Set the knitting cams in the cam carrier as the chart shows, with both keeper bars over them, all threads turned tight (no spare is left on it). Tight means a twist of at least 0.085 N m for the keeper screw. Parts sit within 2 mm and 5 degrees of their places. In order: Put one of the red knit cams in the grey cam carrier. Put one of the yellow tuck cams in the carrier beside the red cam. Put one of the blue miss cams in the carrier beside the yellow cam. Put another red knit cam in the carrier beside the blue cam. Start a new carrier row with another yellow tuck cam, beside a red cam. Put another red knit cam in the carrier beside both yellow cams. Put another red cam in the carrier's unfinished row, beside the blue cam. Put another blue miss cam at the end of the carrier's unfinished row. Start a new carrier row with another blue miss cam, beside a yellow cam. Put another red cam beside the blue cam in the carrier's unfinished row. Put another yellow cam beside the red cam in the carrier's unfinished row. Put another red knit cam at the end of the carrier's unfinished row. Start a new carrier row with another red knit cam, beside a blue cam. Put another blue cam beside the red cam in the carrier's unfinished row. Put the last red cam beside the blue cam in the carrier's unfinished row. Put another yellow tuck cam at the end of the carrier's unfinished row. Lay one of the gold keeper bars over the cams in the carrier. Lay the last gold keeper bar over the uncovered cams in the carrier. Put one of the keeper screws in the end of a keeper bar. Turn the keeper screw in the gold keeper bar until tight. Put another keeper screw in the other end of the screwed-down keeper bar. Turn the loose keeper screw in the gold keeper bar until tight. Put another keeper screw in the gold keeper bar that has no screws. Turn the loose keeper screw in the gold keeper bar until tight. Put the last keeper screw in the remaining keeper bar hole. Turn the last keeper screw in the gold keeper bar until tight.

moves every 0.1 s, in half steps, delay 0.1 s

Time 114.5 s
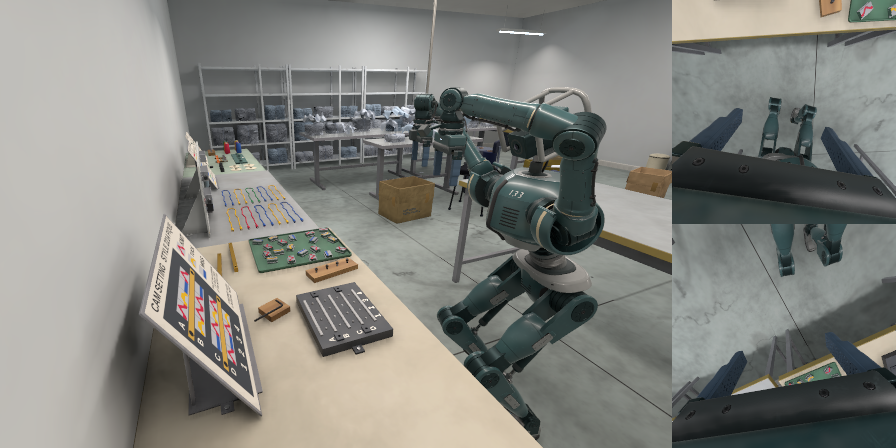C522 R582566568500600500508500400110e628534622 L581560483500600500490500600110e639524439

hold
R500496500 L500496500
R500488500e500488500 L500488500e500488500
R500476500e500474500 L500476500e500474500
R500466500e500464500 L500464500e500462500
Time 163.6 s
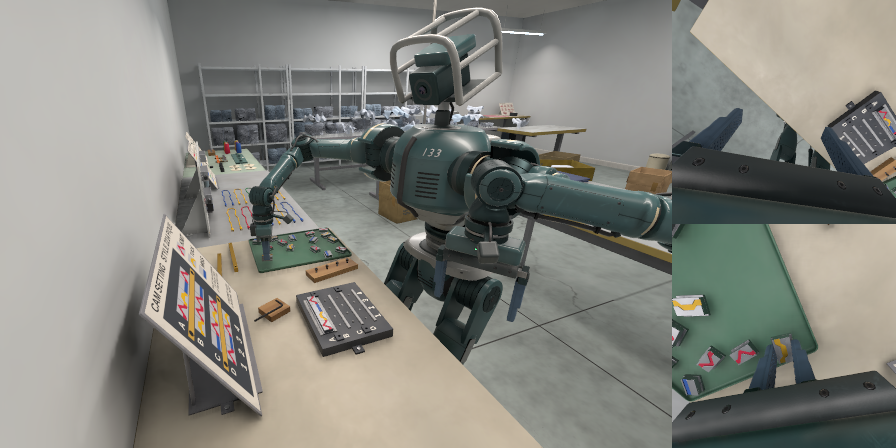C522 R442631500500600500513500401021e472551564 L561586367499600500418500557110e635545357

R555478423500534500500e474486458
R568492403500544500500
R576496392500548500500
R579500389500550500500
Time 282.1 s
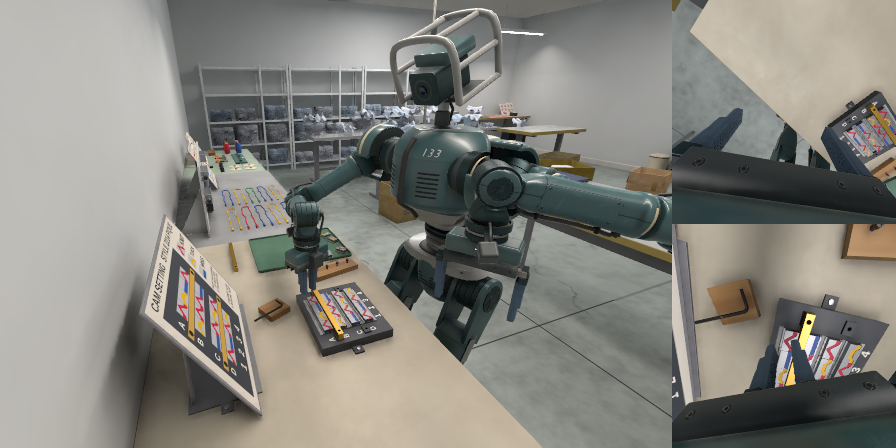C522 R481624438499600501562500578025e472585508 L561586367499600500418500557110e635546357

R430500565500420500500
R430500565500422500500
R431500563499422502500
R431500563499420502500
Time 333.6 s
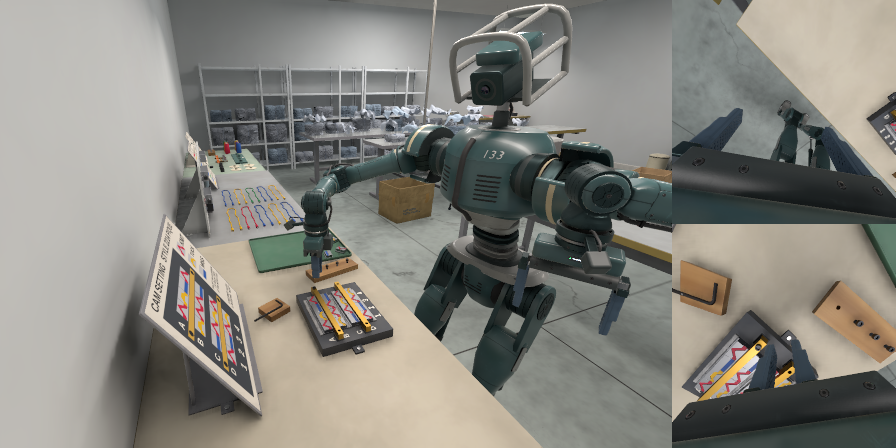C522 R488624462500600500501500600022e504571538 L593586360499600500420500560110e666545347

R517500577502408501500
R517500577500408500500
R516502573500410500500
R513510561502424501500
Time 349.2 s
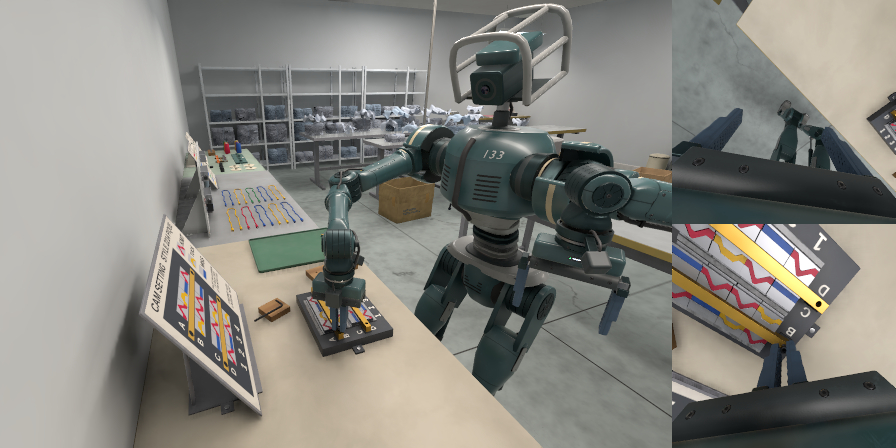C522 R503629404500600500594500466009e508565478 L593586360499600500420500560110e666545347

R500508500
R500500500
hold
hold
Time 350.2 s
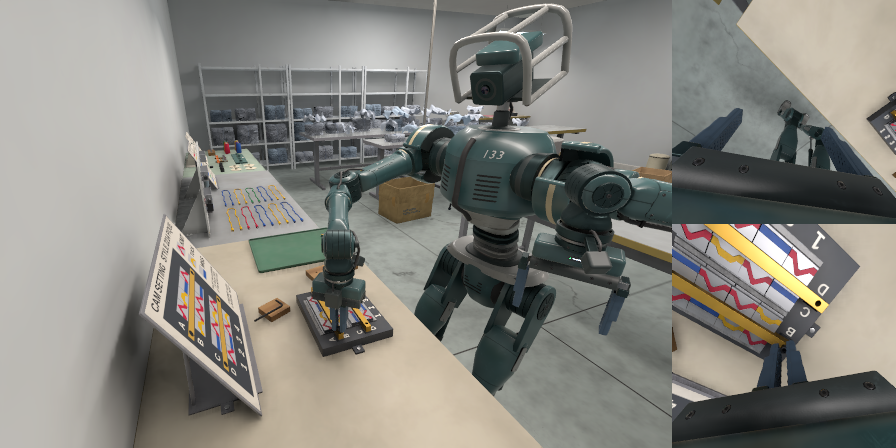C522 R503629404500600500592500460009e508565478 L593586360499600500420500560110e666545347

R501500498501602498500
R501500498503614499500
R501500498500618500500
R501500498500618500500
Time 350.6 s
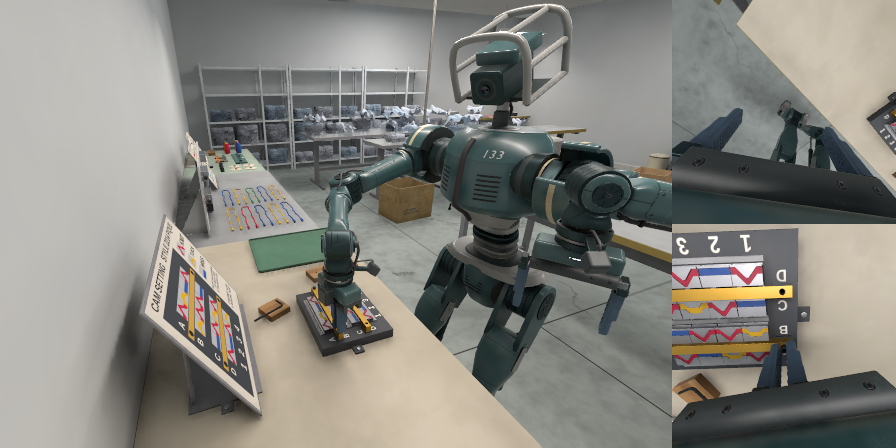C522 R503629404500600501544500410009e509566478 L593586360499600500420500560110e666545347

R501500498501618498500
R501500498501618498500
R501500498500618500500e504516501
R501500498500618500500
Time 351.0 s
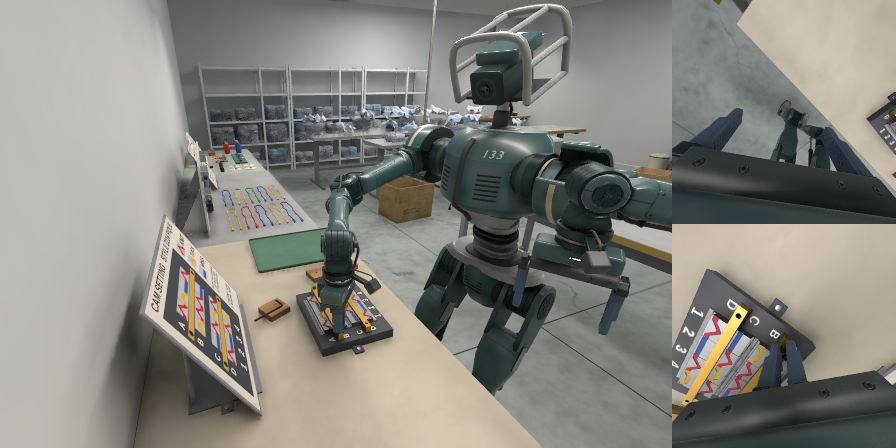C522 R503629404501600500458501409009e509568478 L593586360499600500420500560110e666545347

R501500498500618500500
R501500498500618500500
R501500498500618500500
R501500498501618498500
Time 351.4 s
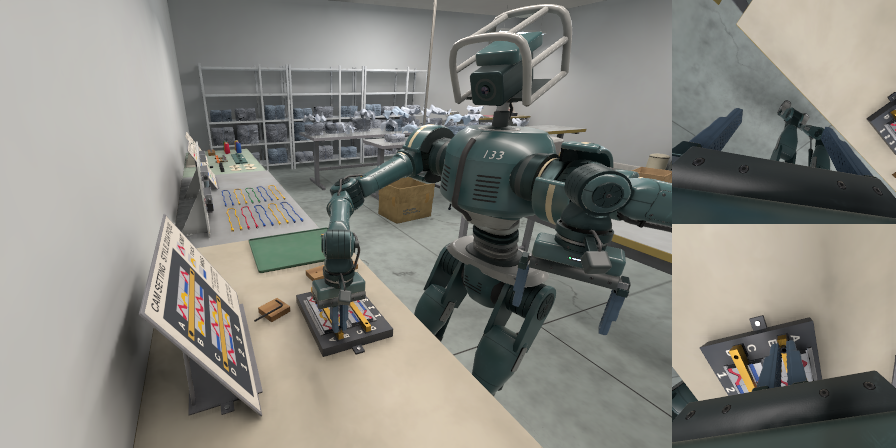C522 R503629404500600500403500476009e510571479 L593586360499600500420500560110e666545347

R501500498501618498500
R501500498500618500500e509518499
R501500498500618500500
R501500498500618500500
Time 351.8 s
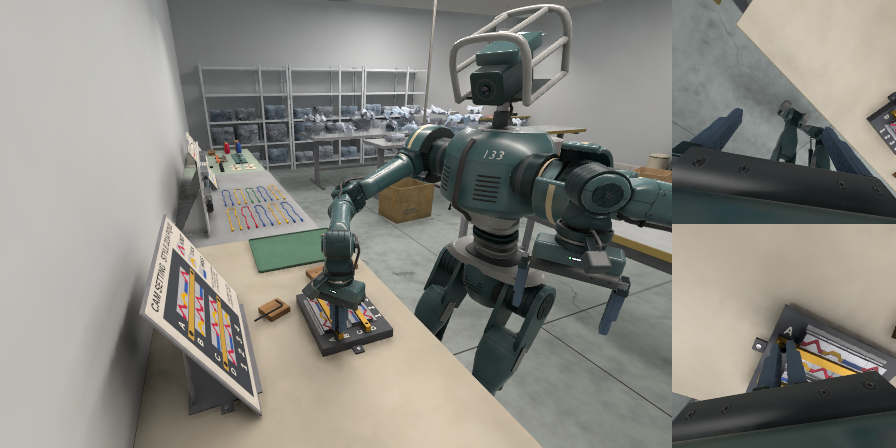C522 R503629404500600500420499560009e511574478 L593586360499600500420500560110e666545347

R501500498500618500500
R501500498498618499500
R501500498498618499500
R501500498501618498500
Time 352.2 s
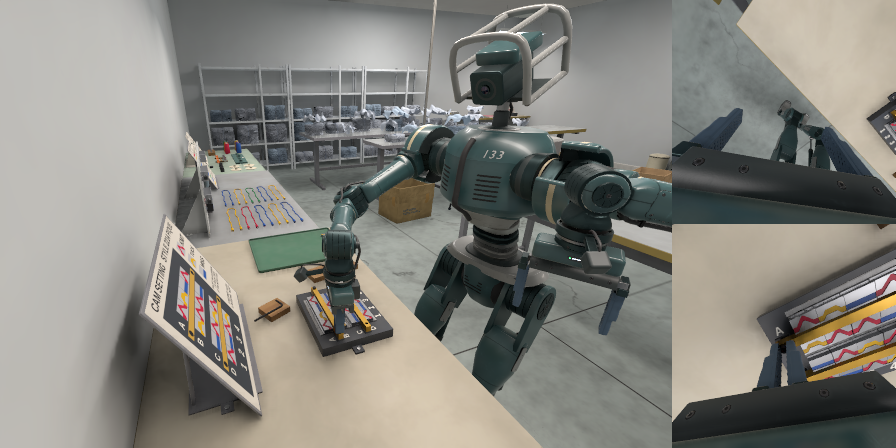C522 R503629404499600500496500600009e513577478 L593586360499600500420500560110e666545347

R501500498501618498500e515520494
R501500498501618498500
R501500498500614500500
R501500498500590500500
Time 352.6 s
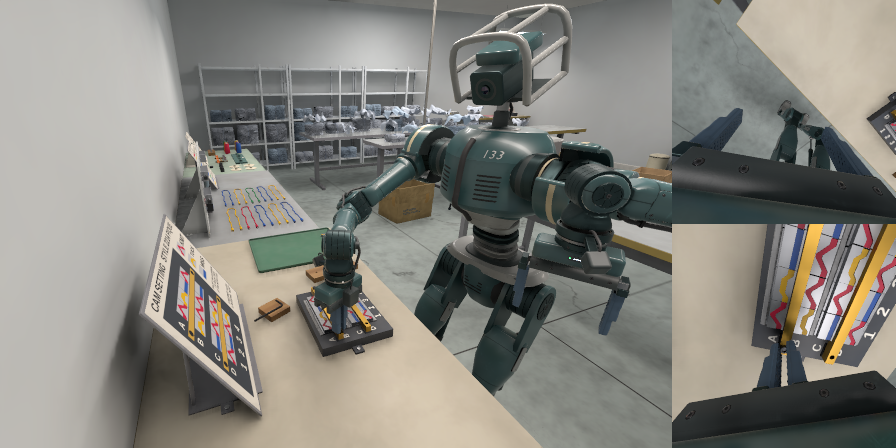C522 R503629404500600501575500566009e515581477 L593586360499600500420500560110e666545347

R499500497500558500510
R499500497498512499508
R500502500500466500500
R499502502500422500500
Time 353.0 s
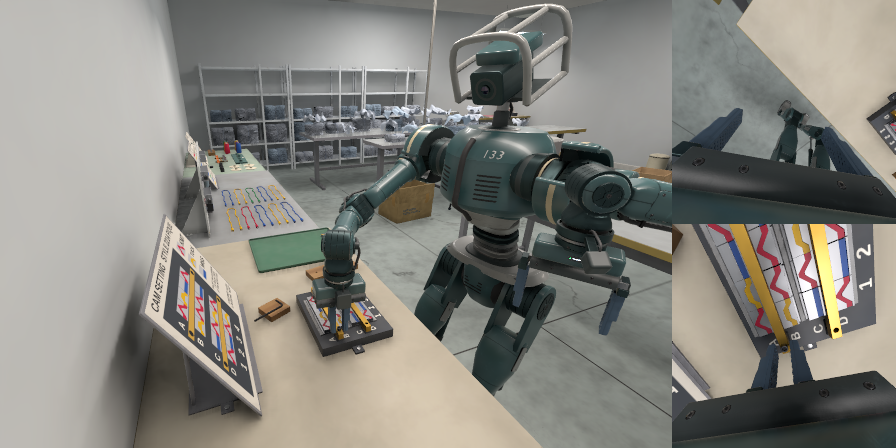C522 R503629403500600500596500528017e517582477 L593586360499600500420499560110e666545347

R500500500500394500500
R500500500499382502500
R500500500499380502500
R500500500500380500500
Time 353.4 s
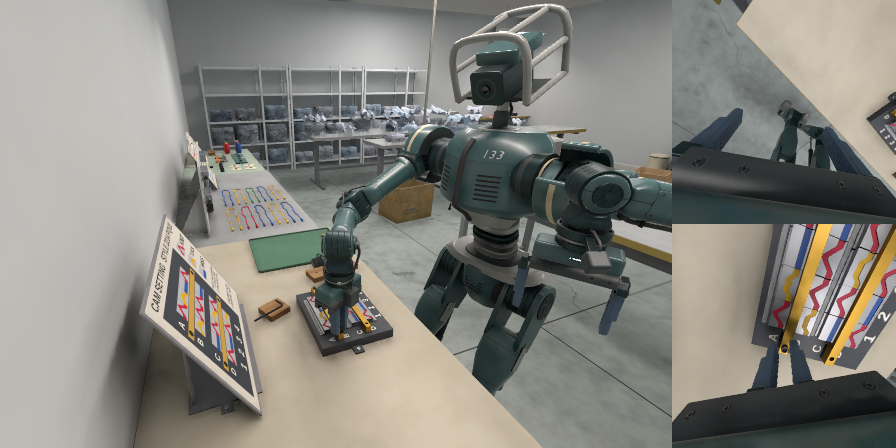C522 R503629404499600501544500590017e514578478 L593586360499600500420500560110e666545347

R500500500500382500500e494490504
R500500500497382501500
R500500500498380499500
R500500500500380500500
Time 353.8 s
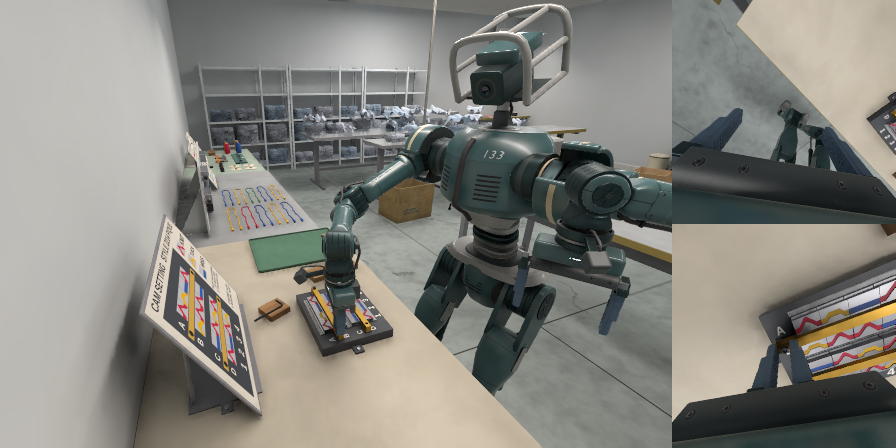C522 R503629404499600500468500595017e513576478 L593586360499600500420500560110e666545347

R500500500499382502500
R500500500499382502500
R500500500500380500500
R500500500500380500500
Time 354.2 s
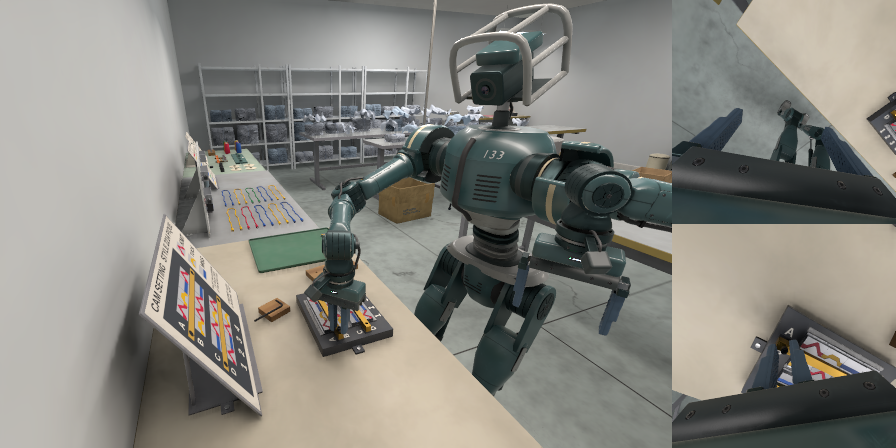C522 R503629404499600500406500534017e511572479 L593586360499600500420500560110e666545347

R503500499498380499500
R500500500497380501500
R500500500499382502500
R500500500500382500500e500496500
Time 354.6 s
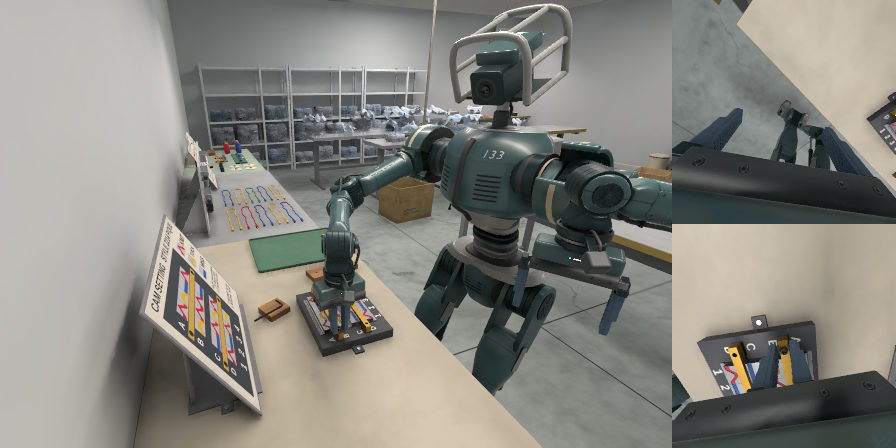C522 R503629404500600500415500447017e510569479 L593586360499600500420500560110e666545347

R500500500500380500500
R500500500500380500500
R500500500499382502500
R500500500499382502500
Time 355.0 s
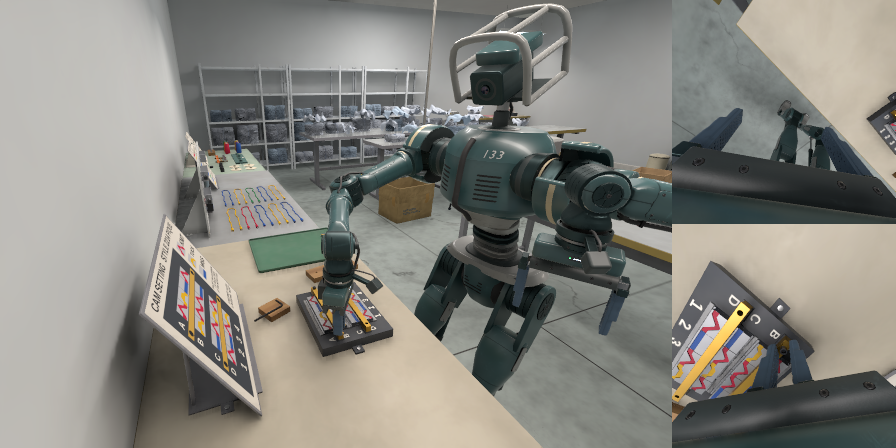C522 R503629404500600500488500401017e509568478 L593586360499600500420500560110e666545347

R500500500500380500500
R500500500500380500500
R500500500500386500500
R500500500500408500500
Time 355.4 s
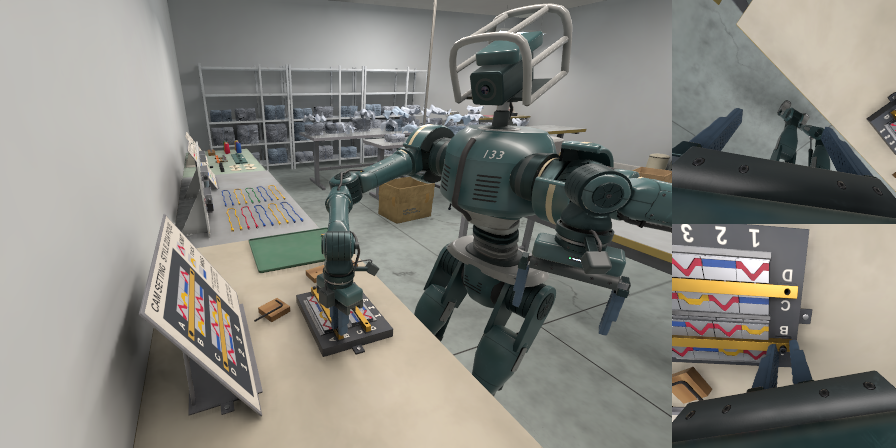C522 R503629404500600501570500428017e509565478 L593586360499600500420500560110e666545347

R500500500500436500483
R500500500500468500500
hold
hold
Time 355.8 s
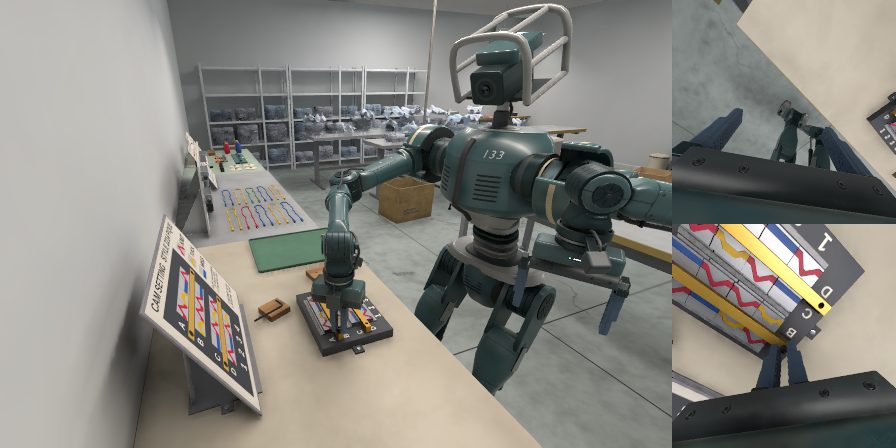C522 R503629404500600501596500471009e509564477 L593586360499600500420500560110e666545347

R503500499498500499500
hold
R503500499500500500500
hold
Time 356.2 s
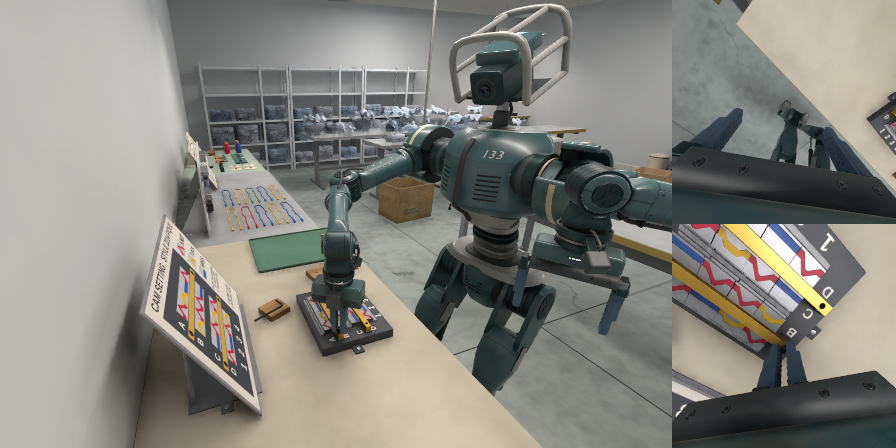C522 R503629404500600500596500472009e509564478 L593586360499600500420500560110e666545347

hold
R503500499500522500500
R503500499500548500500
R503500499501580498500
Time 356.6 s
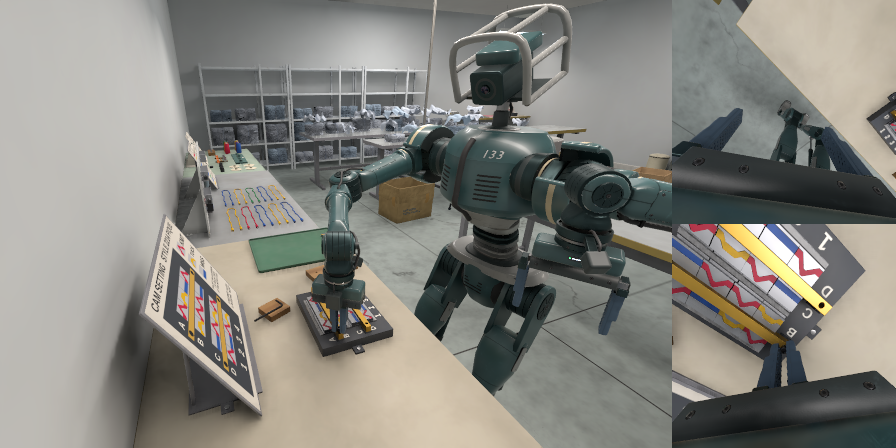C522 R503629404500600501594501466009e509564478 L593586360499600500420500560110e666545347

R503500499501606498500
R503500499501618498500e503516503
R503500499498620499500
R503500499498620499500
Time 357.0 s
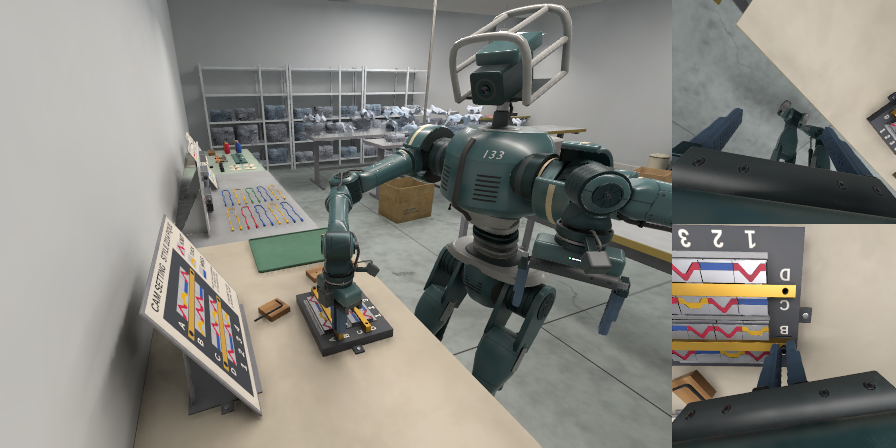C522 R503629404500600501548501412009e509566478 L593586360499600500420500560110e666545347

R503500499501622498500
R503500499501622498500
R503500497499620497500
R503500497499620497500
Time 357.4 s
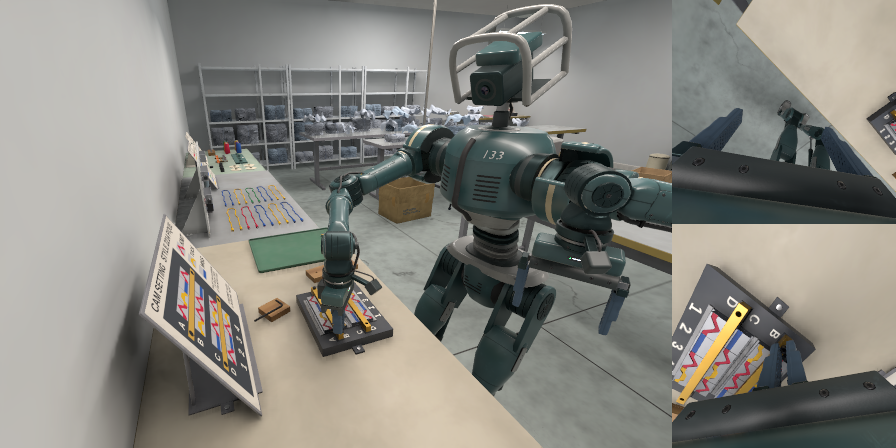C522 R503629404500600501461500408009e509568478 L593586360499600500420500560110e666546347

R501500496500620500500
R501500496500620500500e506516500
R501500496498622499500
R501500496498622499500
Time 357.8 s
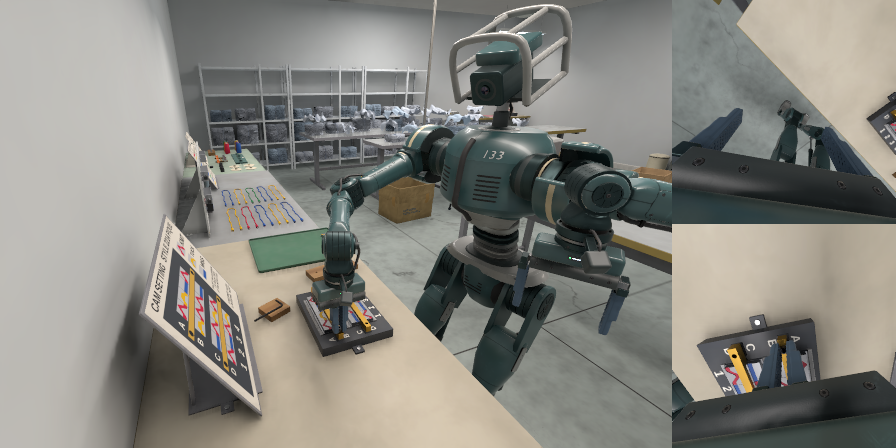C522 R503630404500600500401500483009e510572479 L593586360499600500420500560110e666545347

R501500496499620497500
R501500498499620497500
R501500498500622500500
R499500497500622500500
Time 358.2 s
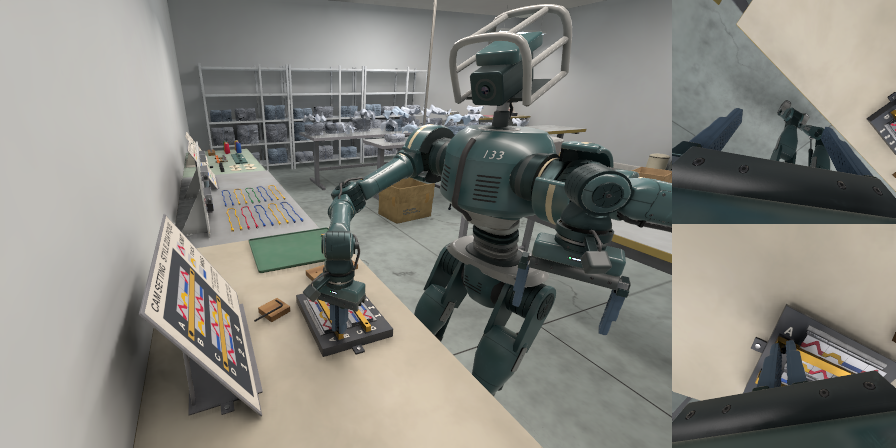C522 R503630404500600500418500558009e511573479 L593586360499600500420500560110e666545347

R499500497500620500500e512520496
R499500497501620498500
R499500497501620498500
R499500497500620500500
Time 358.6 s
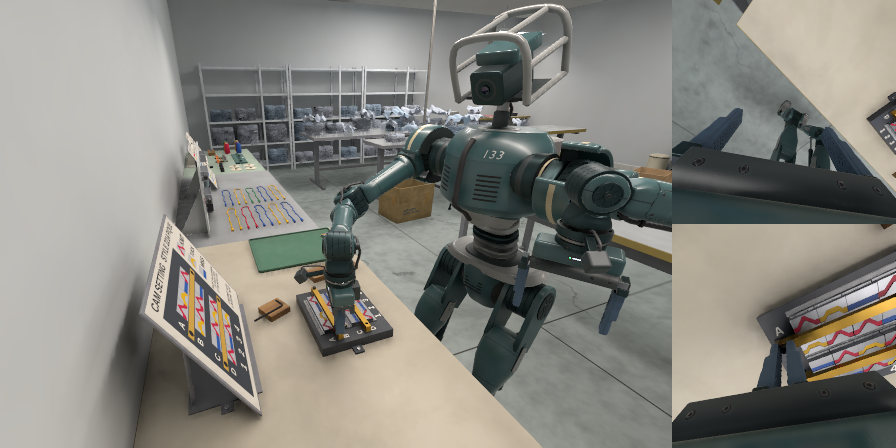C522 R503630404500600500495500600009e513577478 L593586360499600500420500560110e666545347

R498500499500620500500
R498500499500620500500
R498500499500616500500
R498500499500592500500
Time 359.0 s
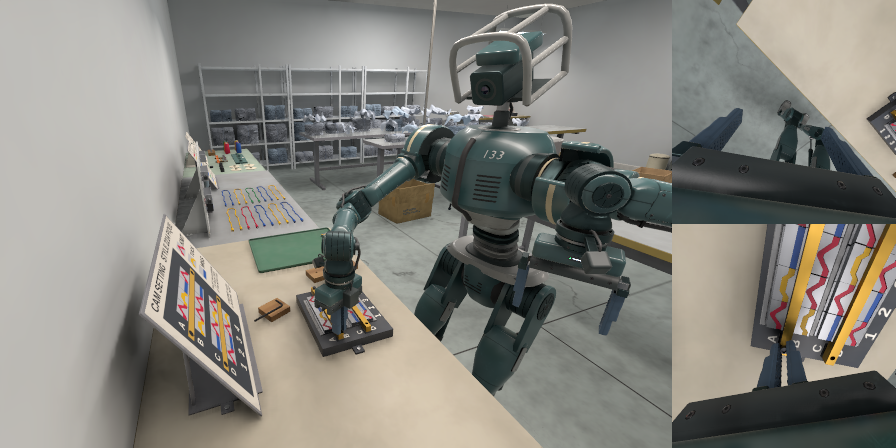C522 R503630404500600501575500566009e515580477 L593586360499600500420500560110e666545347

R498500499500560500510
R498500499500512500508
R498500499500464500500
R500500500500422500500
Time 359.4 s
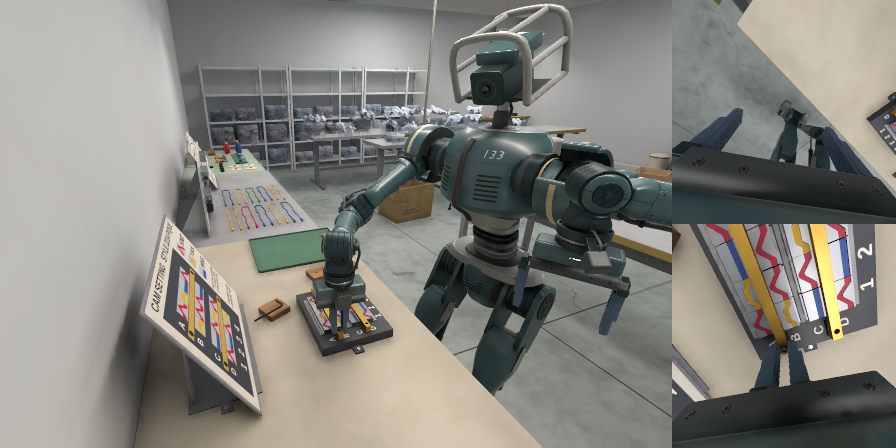C522 R503630404500600501595500532017e516581477 L593586360499600500420500560110e666545347

R500500500500394500500e492490504
R500500500500382500500
R500500500499382502500
R499500502497382501500
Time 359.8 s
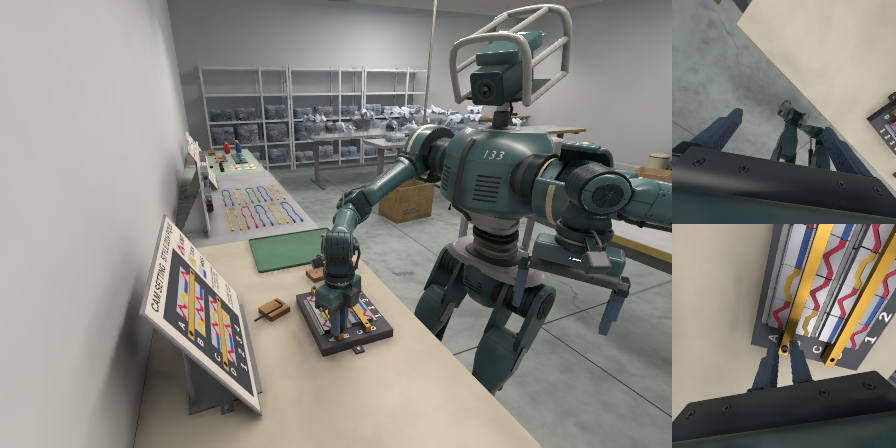C522 R503630404500600501554500584017e515579477 L593586360499600500420500560110e666546347

R502500501500380500500
R500500500500380500500
R501498498500380500500
R500500500499380502500
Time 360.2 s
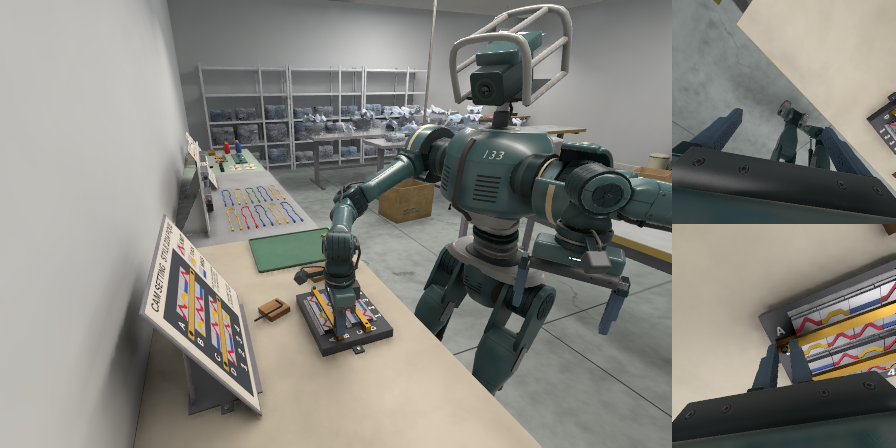C522 R503630404499600500468500595017e512575478 L593586360499600500420500560110e666546347

R500500500497382501500
R500500500498382499500
R500498500500380500500
R500500500499380502500e498494499
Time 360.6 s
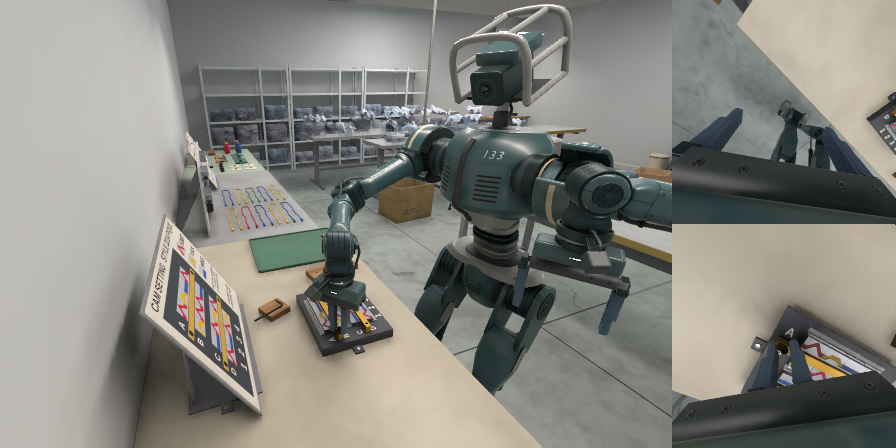C522 R503630404500600500406500534017e511572479 L593586360499600500420500560110e666546347

R500500500499380502500
R502500501500382500500
R500500500500382500500
R500500500500380500500
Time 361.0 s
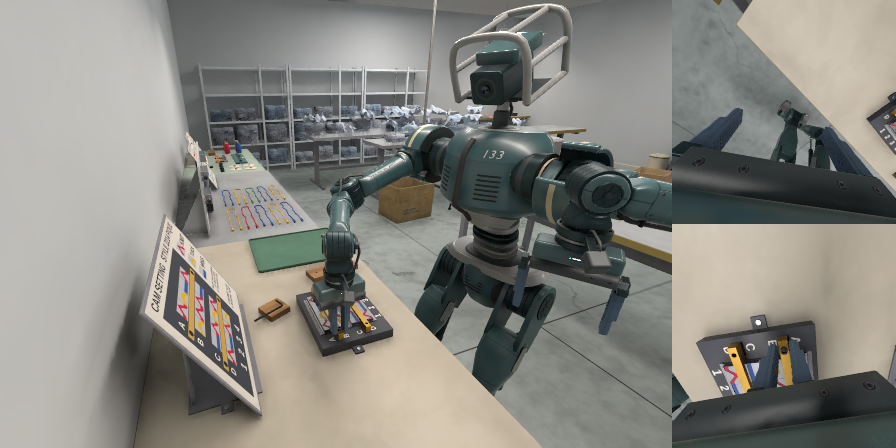C522 R503629404500600500415500448017e510570478 L593586360499600500420500560110e666545347

R500500500500380500500
R500498500498382499500
R500500500497382501500
R500500500499380502500
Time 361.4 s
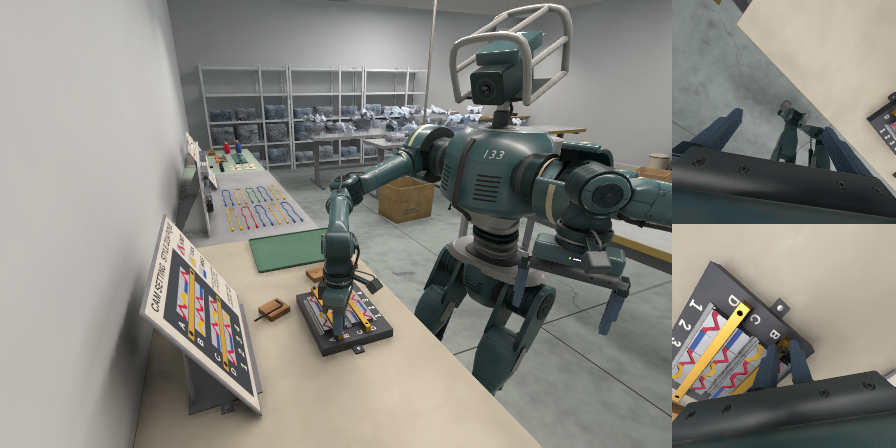C522 R503629404501600500487500401017e509567478 L593586360499600500420500560110e666545347

R500500500499380502500
R500498500500380500500
R500500500500386500500
R500500500500410500500
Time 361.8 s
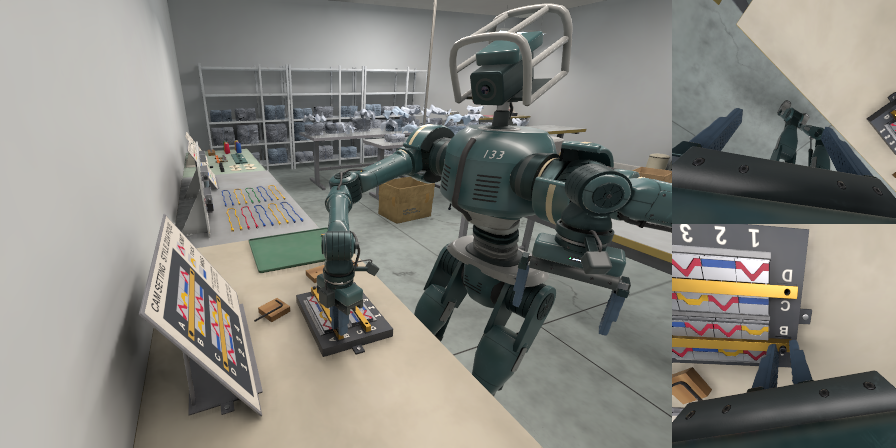C522 R503629404500600500570500429017e509565478 L593586360499600500420500560110e666545347

R500500500500438500483
R500500500499466502500
hold
hold
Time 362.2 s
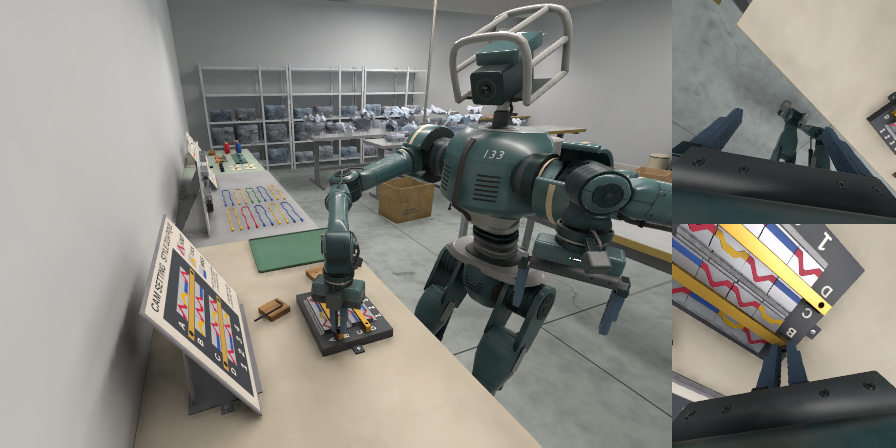C522 R503629404500600500596500472009e508564478 L593586360499600500420500560110e666545347

hold
hold
R503500499501522498500
R503500499501548498500e503508499
R503500499501580498500
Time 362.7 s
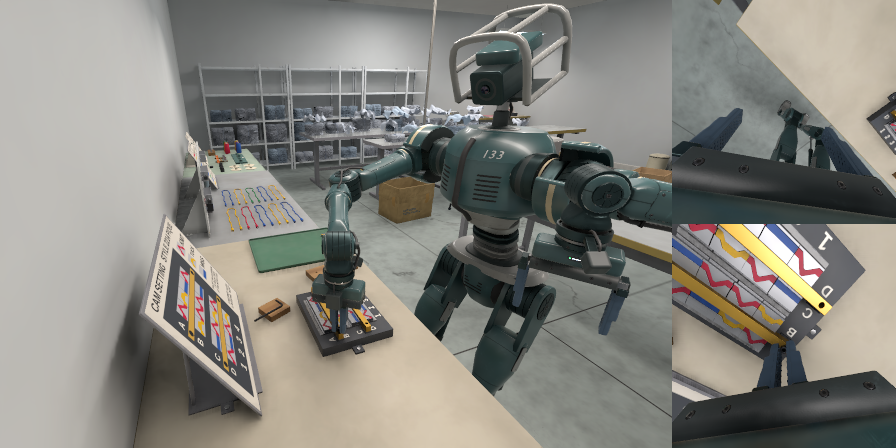C522 R503629404500600501592500461009e509565478 L593586360499600500420500560110e666545347

R503500499501606498500
R503500499500618500500
R503500499500620500500
R503500499499620497500
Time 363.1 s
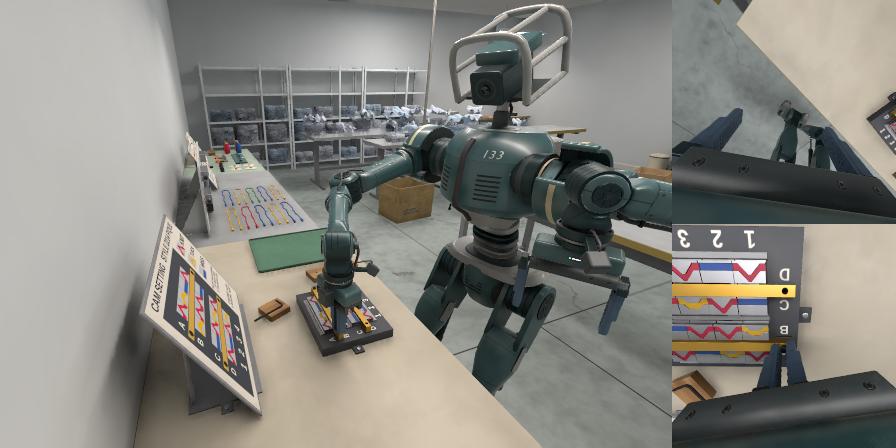C522 R503629404500600501538501407009e509566478 L593586360499600500420500560110e666545347

R503500499499620497500e503516503
R503500499501620498500
R503500497501620498500
R503500497500620500500
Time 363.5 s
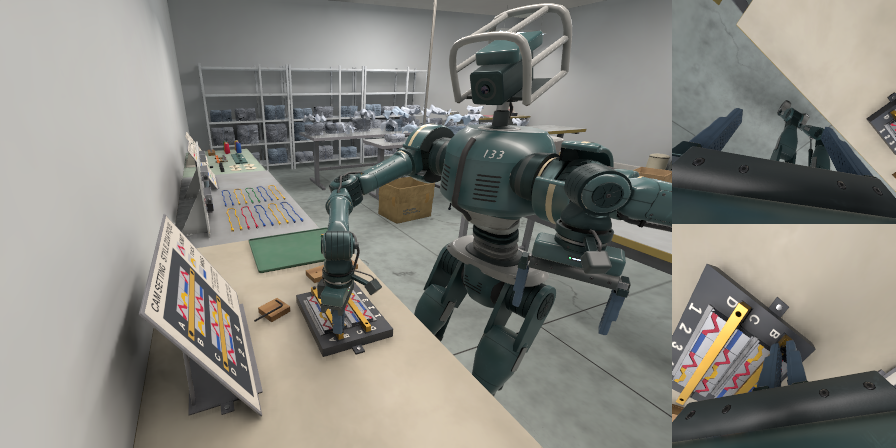C522 R503629404500600500461500408009e509568478 L593586360499600500420500560110e666545347

R503500497500620500500
R501500496498620499500
R501500496498620499500
R501500496498620499500e506520500
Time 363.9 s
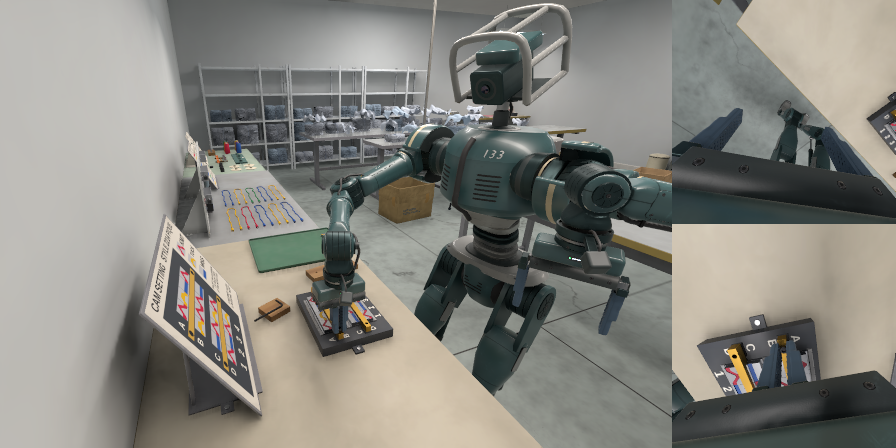C522 R503630404500600500404500473009e510570478 L593586360499600500420500560110e666545347

R501500496499620497500
R501500496499620497500
R499500497500620500500
R499500497500620500500
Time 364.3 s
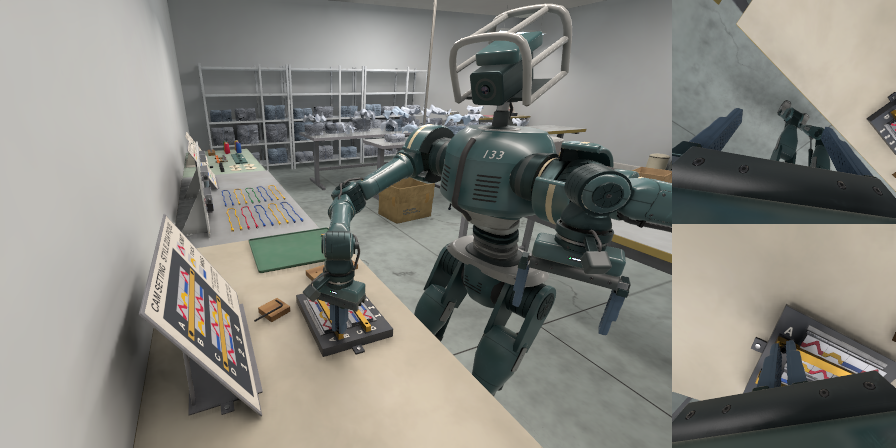C522 R503630404500600500418500558009e511574479 L593586360499600500420500560110e666545347

R499500497500620500500
R499500497500622500500
R499500497500622500500
R499500497500620500500
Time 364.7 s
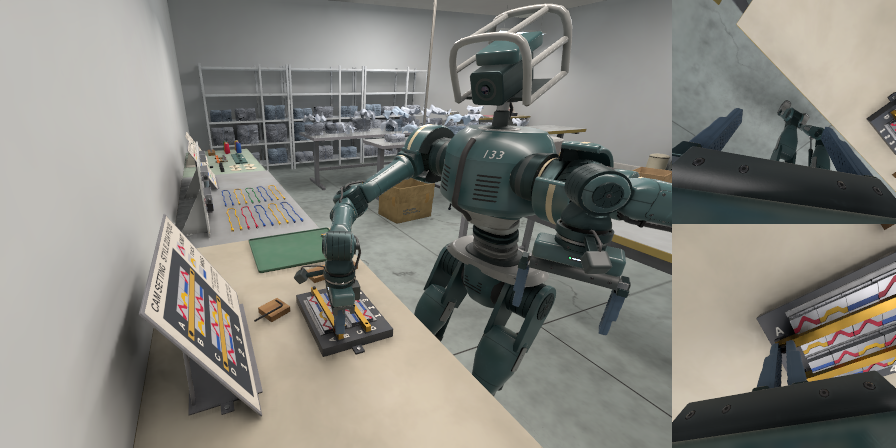C522 R503630404499600500495500600009e513576478 L593586360499600500420500560110e666545347

R498500499501620498500e514522496
R498500499501620498500
R498500499500616500500
R498500499500592500500
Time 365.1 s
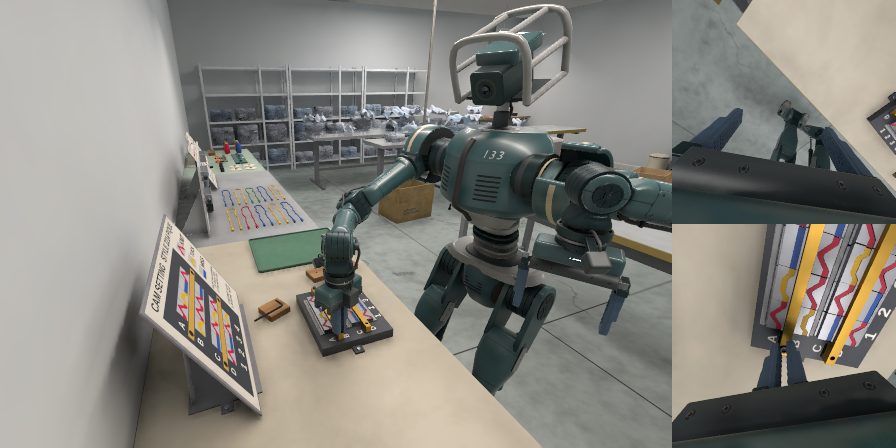C522 R503630404500600501575499567009e515580477 L593586360499600500420500560110e666546347

R498500499500560500510
R498500499500512500508
R500500500500464500500
R500500500500422500500
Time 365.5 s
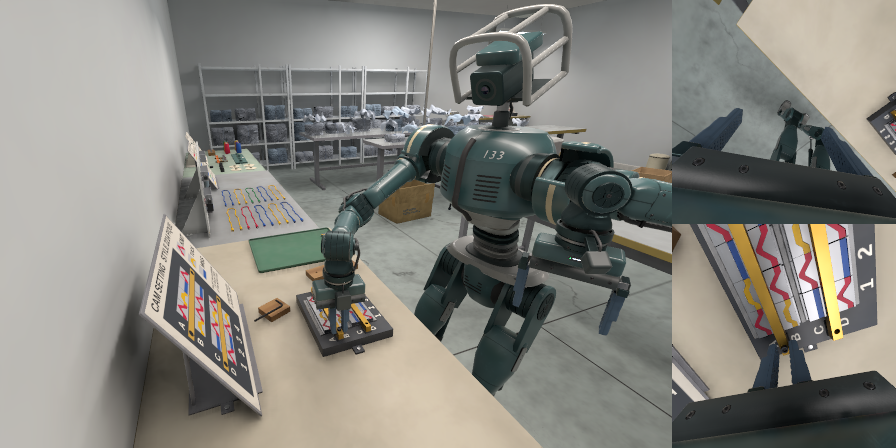C522 R503630404500600501596500528017e517582477 L593586360499600500420500560110e666545347

R500500500499394502500
R500500500499384502500
R500500500500382500500
R500498500500380500500
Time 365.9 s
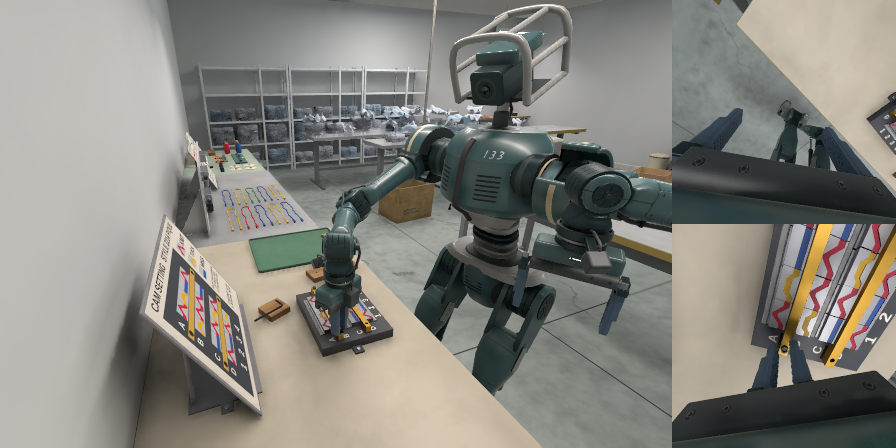C522 R503630404499600501545500589017e514578478 L593586360499600500420500560110e666545347

R500500500498380499500
R500500500498380499500
R500500500499380502500e495492503
R500498500499382502500
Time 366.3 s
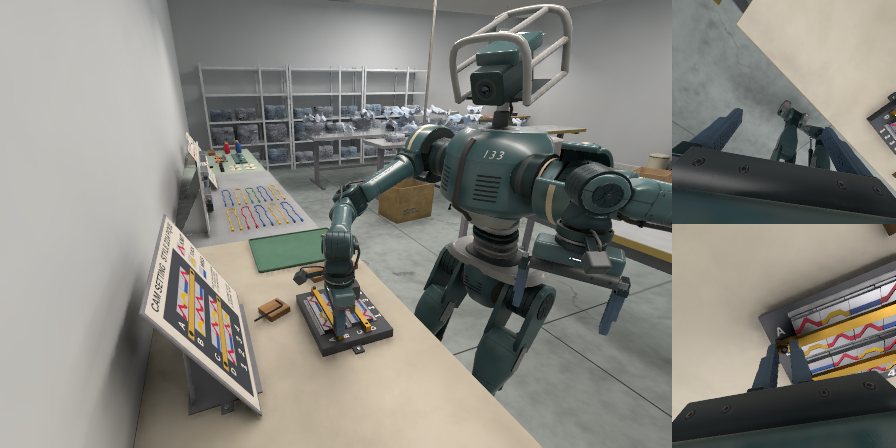C522 R503630404500600500468500595017e512575478 L593586360499600500420500560110e666545347

R502500501500382500500
R500500500500380500500
R501500498497380501500
R500500500497382501500
